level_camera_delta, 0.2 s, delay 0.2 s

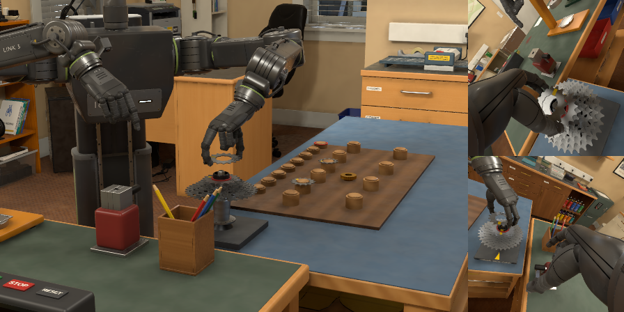R -220 310 1423, 22 96 20, 68 0 -74, 48, tips 12 -2 105, 12 80 105, 5 37 62, -8 34 55, -18 32 50. L -23 392 1453, -1 100 0, 81 1 58, 63, tips 12 -2 104, 20 -78 105, 5 -78 105, -8 -35 50, -18 -34 45. Base. Camera 557, 0 26 97, 100 1 0

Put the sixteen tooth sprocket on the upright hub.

R500500500500500500500t500500500i500499500m500500500r500500500l500500499 L493519493499507501485t500494500i500503500m500503500r500500500l500500500 B500500500
